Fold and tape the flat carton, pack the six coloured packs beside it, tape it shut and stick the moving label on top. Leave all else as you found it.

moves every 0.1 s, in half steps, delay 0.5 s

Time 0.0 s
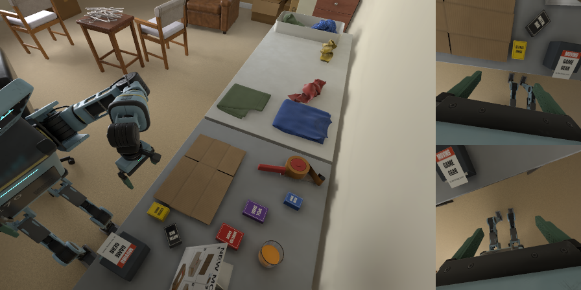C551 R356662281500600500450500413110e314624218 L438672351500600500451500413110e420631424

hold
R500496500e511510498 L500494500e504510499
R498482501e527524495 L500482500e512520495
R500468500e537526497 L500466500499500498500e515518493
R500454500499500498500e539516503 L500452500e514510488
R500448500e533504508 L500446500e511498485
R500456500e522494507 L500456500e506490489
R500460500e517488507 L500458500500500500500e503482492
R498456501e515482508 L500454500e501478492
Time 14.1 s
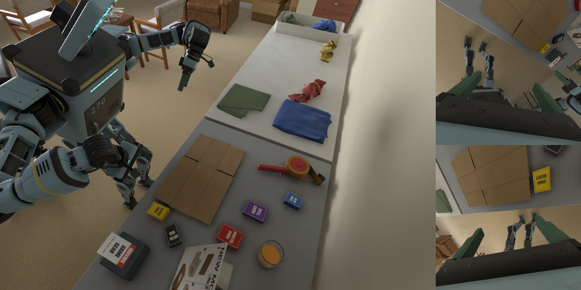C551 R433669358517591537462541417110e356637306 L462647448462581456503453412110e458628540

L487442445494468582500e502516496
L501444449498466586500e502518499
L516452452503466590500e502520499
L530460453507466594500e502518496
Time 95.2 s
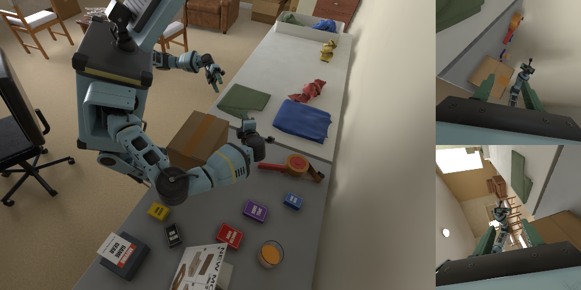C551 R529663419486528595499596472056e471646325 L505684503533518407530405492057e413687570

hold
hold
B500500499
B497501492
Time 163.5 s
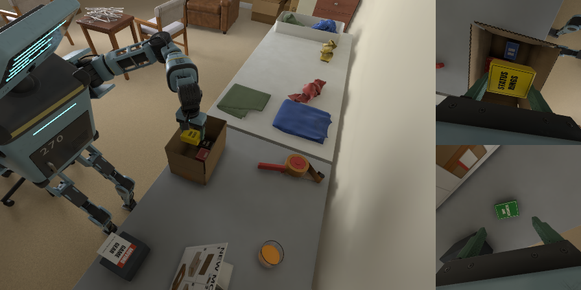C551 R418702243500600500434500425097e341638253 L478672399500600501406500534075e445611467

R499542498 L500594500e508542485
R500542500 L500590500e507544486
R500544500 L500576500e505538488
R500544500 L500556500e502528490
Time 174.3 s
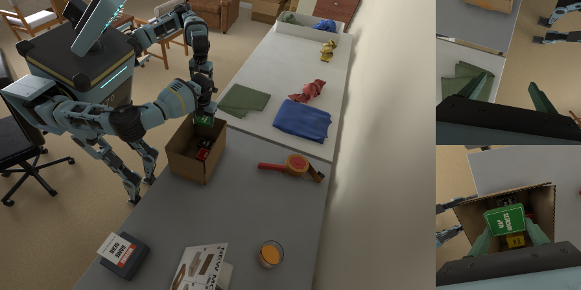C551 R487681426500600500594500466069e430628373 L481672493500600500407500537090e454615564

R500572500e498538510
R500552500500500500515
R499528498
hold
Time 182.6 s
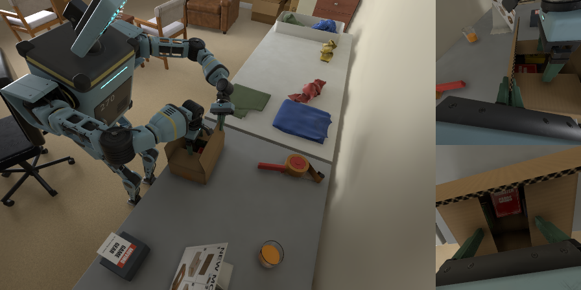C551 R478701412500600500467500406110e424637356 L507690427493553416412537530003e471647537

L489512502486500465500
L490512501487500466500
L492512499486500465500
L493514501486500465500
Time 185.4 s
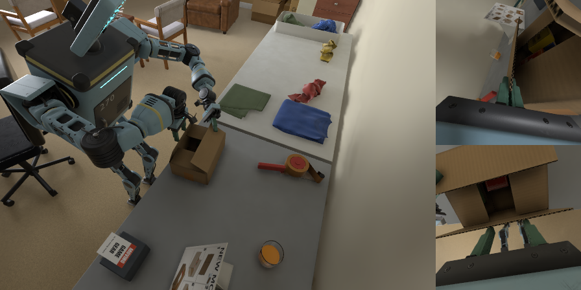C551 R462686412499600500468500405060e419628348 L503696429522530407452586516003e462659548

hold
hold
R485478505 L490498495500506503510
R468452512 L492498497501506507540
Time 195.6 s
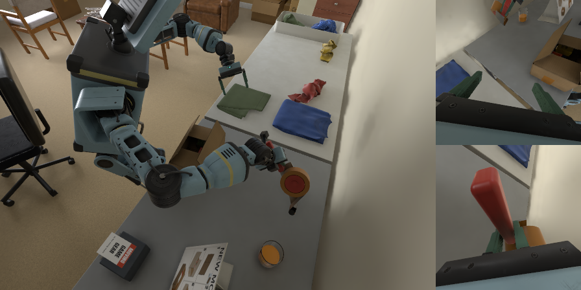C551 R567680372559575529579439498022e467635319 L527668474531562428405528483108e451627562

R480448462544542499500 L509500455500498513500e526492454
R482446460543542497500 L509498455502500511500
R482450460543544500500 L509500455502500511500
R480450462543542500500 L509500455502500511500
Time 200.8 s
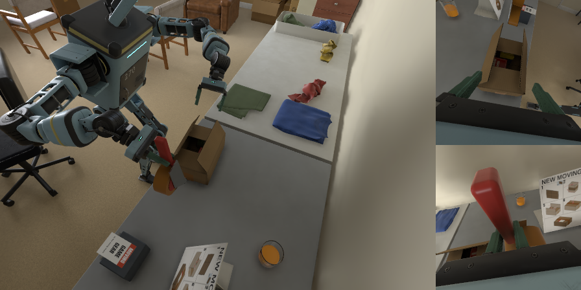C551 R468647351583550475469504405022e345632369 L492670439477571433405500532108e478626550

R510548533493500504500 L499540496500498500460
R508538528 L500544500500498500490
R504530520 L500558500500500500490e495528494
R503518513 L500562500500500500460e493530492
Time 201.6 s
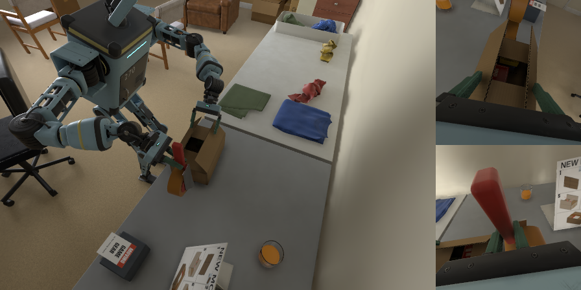C551 R474666360582550474471497404022e352635368 L489689423480571432404500528106e470638530

hold
L498518504503500500460
L498518504504500502460
L500518503504502502460
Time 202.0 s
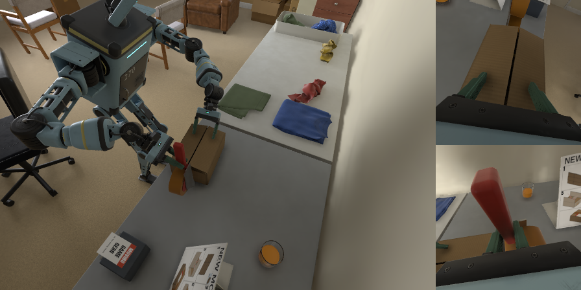C551 R475668362582550474471497404022e352636368 L489698422480570431404501528089e469644529

L498518501504502502468
hold
L498518504504500499500
hold
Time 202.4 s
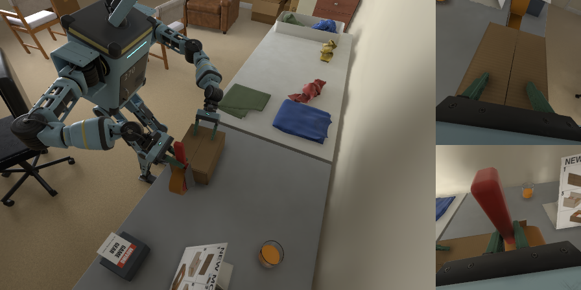C551 R475668363582550474471496404022e353636368 L489700422480569431404501528074e469646529

R502498499 L500518503
hold
hold
R502498499
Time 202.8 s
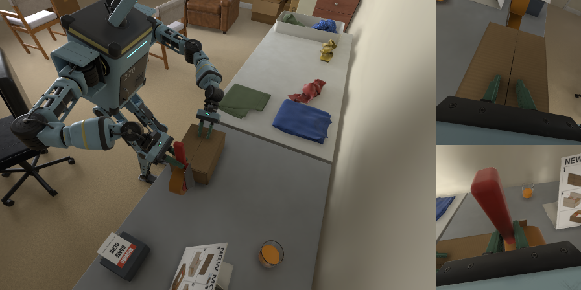C551 R475668363582550473471496404022e353636368 L489700422480569431404500528034e468646528

R503498497
hold
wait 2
R505500509 L498518504
R509500519500498500500 L497520505504498502500
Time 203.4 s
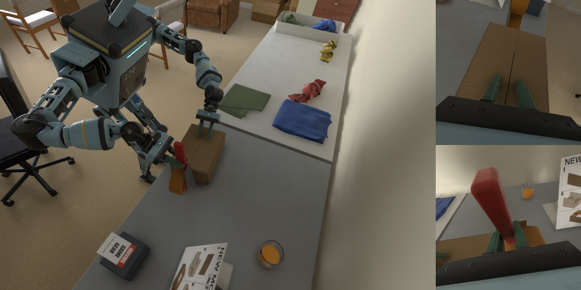C551 R475668362582550473471496404022e353636368 L489700422480570431404501528034e469646529

R510500523
R507498520
R507498518
R507500518
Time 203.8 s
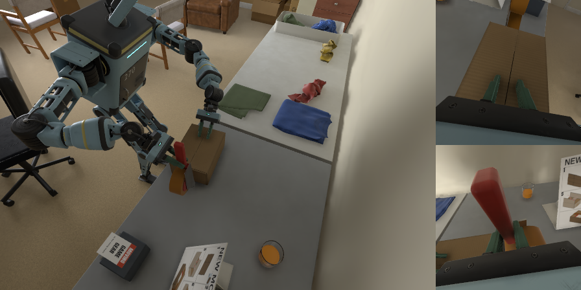C551 R475668362582550473471496404022e353636367 L489700422480570431404501528034e469646529

R505500512
hold
hold
R504498507
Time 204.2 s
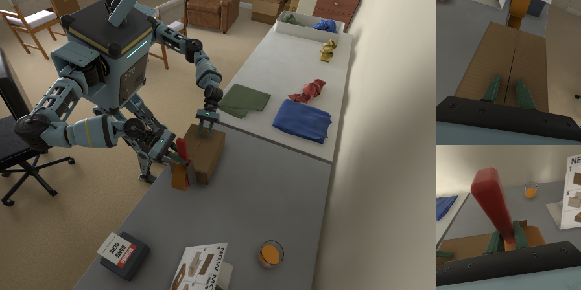C551 R477668367583550474472497404022e355636367 L489700423481569431404500527034e469646529

R506494513
R507480520500498500500
R509464526496498501500
R511458528493498501500
R512460526493498501500
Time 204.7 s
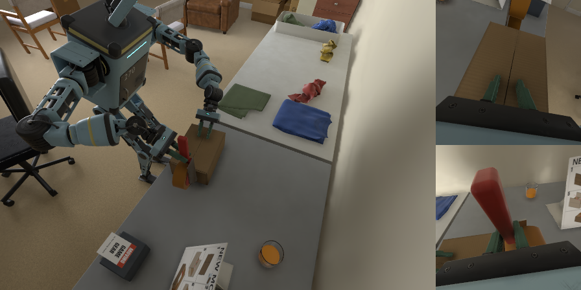C551 R477668369582550473472495404022e356637367 L489700423481569431404500527034e469646529

R512468529491498502500e524488500
R513472536486498502500
R516478539483498504500
R514484541481498506500
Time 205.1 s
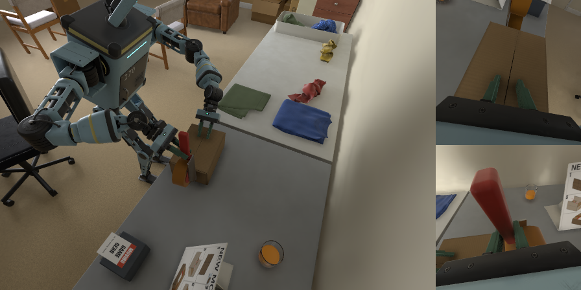C551 R478664371581550470472489405022e358636367 L489700422481569431404500527034e469646529

R514488541483498504500
R515494542483498504500
R515500542483498504500
R515502542483498504500
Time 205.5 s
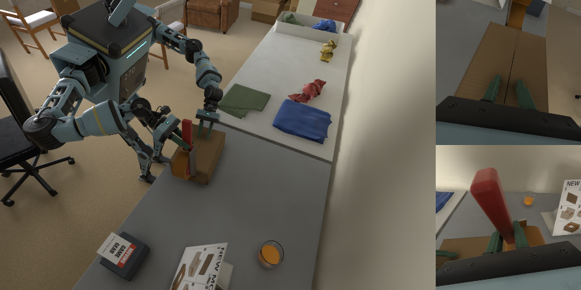C551 R479657377580549464472477407022e364635367 L489700423481569431404500527034e469646529

R515506542484500506500
R517508544484500506500e551498514
R516512547487498506500e550498515
R516514549490498504500e550502518
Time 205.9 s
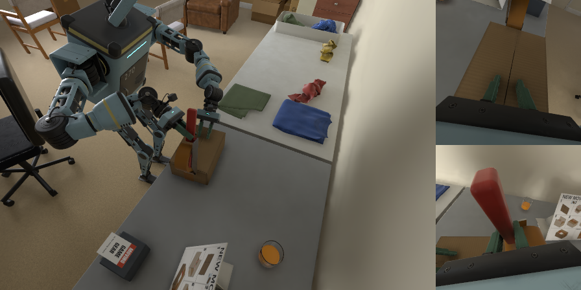C551 R482654385578546457474461412022e373635368 L489700423481569431404500527034e469646529

R519516552494500502500
R520514554497500503500
R520514554498500501500
R520512557501500502500
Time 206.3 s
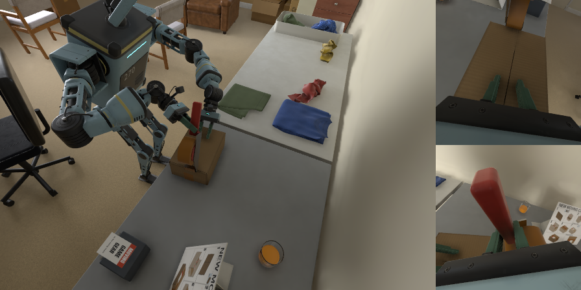C551 R484655394576542450476447419022e384635371 L489700423481569431404500527034e469646529

R520510557503500500500e552502529
R519510555503500500500e547500530
R513510534
R508508512
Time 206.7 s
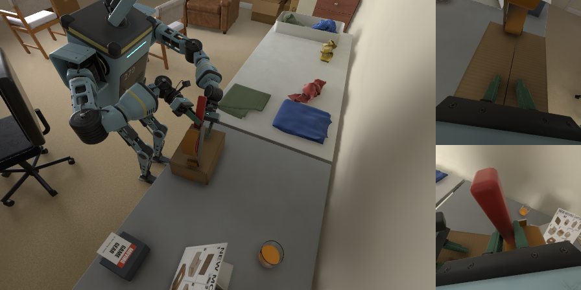C551 R488657406575539447478439424022e396636376 L489700423481569431404500527034e469646529

hold
hold
R494482481511502498500
R487458461516504497500
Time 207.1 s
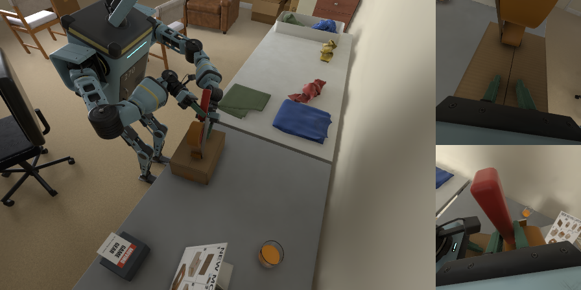C551 R491657418574538445478436426022e408636383 L489700423481569431404500527034e469646529

R475454432516504494500
R465472414518502493500e409488449
R462480404520500493500e389492448
R460480402520500493500e388494459
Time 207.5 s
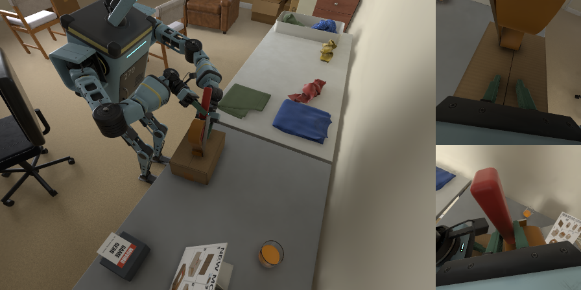C551 R492657420575538445478436426022e410636384 L488700423481569431404500527034e469646529

R462482404519502494500e390492468
R462490404520502493500
R463504405523500490500
R464522407526500491500
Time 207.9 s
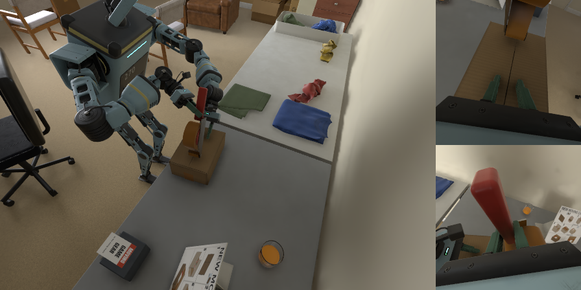C551 R487650407575543450474449418022e396634375 L489700423481569431404500527034e469646529

R468530411528500492500
R472538421525500492500
R482550449519500494500
R492562475511500498500
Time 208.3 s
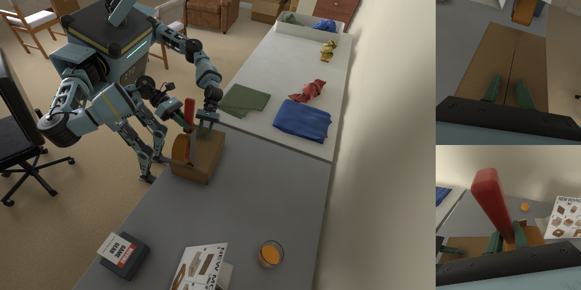C551 R478647386577547457472465411022e372633368 L489700423481569431404500527034e469646529

R499566490507502499500
R500562494506502498500
R499540496504500499500
hold
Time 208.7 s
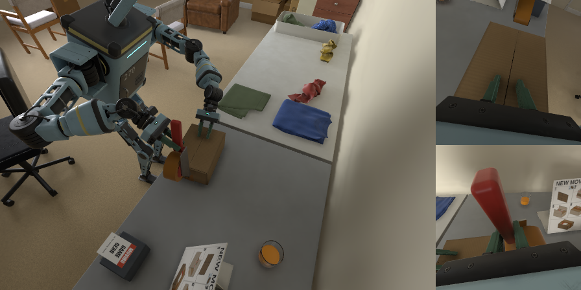C551 R471653368581549468470488405022e352633368 L489700423481569431404500527034e469646529

hold
hold
R503500500
hold
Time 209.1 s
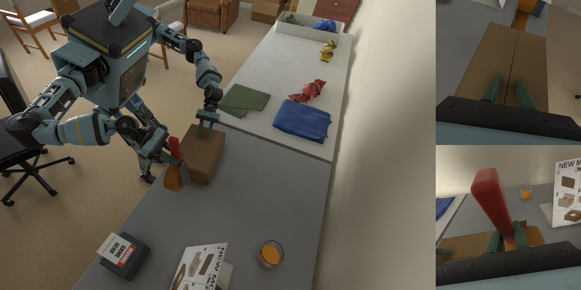C551 R470666364582549471470496405022e349635368 L489700423481569431404500527034e469646529

R504500505
R506500516
R508500522
R508500522
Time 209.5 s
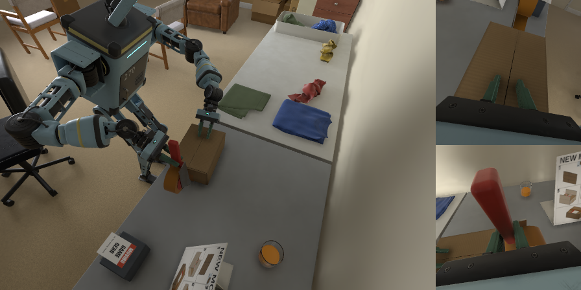C551 R470668364582550472470496405022e348635368 L489700423481569431404500527034e469646529

R510500521
R509500519
R506500513
R504500507
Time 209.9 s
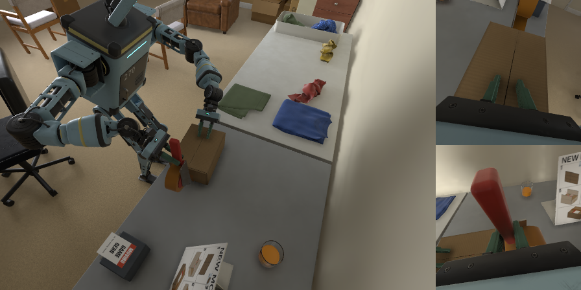C551 R471668366582550472470496405022e349635368 L489700423481569431404500527034e469646529

hold
hold
R504498507
R505494512
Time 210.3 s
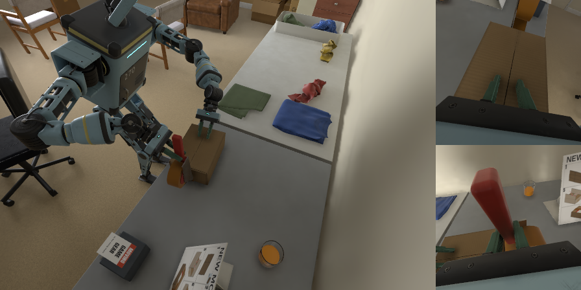C551 R472668370582550471469495405022e352636368 L489700423481569431404500527034e469646529

R507480518500498500500
R508466522497498500500
R510460523496498501500
R511460525494498502500e520492499
R513468531490498504500e531490499
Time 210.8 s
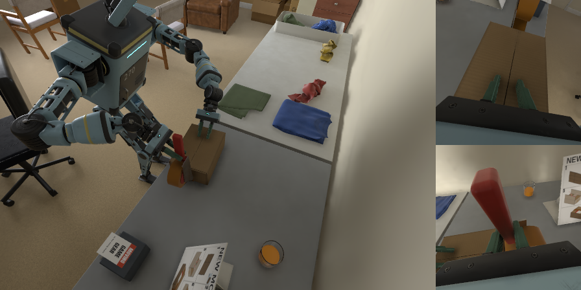C551 R472668371582550471469494405022e352636368 L489700423481569431404500527034e469646529

R514474535484498503500
R516480539483498504500
R516482539481500506500
R517486541481498506500
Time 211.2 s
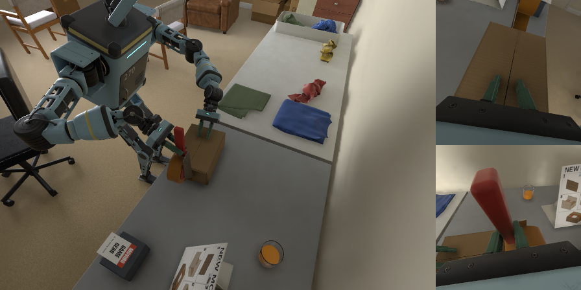C551 R473662374580550467470487406022e355636367 L489700423481569431404500527034e469646529

R517492541483498504500
R516500539484500506500
R514502541484500506500
R515504542483498504500
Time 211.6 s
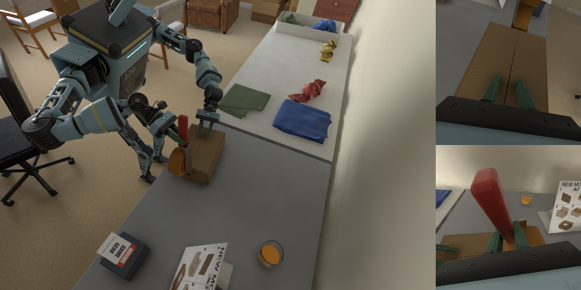C551 R475656380578548461471473408022e363635367 L489700423481569431404500527034e469646529

R518508542485498505500
R518512545488500505500e558502518
R519516550490500504500e557502520
R519516552494500502500e557506523
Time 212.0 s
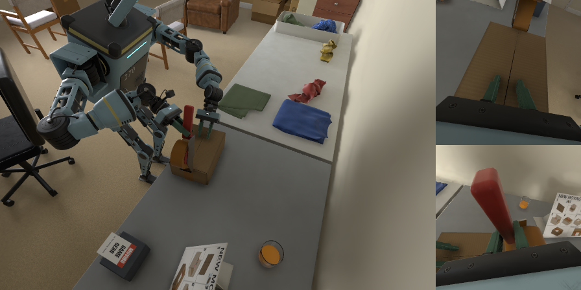C551 R478654389576545453472458414022e374636368 L489700423481569431404500527034e469646529

R520516551497500503500e556508525
R520514554498500501500e558506527
R523512557501500502500
R524512558503500500500
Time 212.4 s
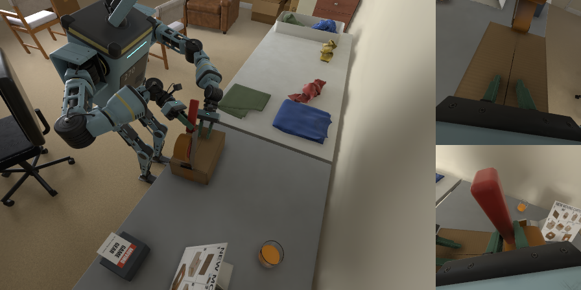C551 R481655398574541447475444421022e386637371 L489700423481569431404500527034e469646529

R520510554503500500500
R513510534
hold
hold
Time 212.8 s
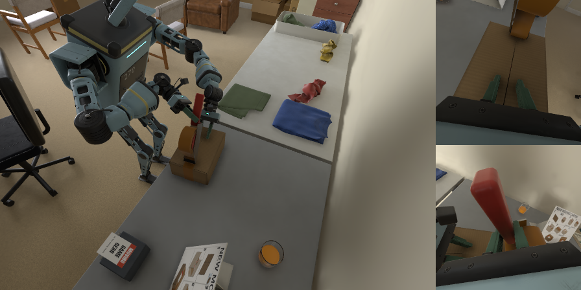C551 R484657410573539444476438425022e399637377 L488700423481569431404500527034e469646529

hold
L499498514503498500500
L500480524503492500497
L494476524500480500500
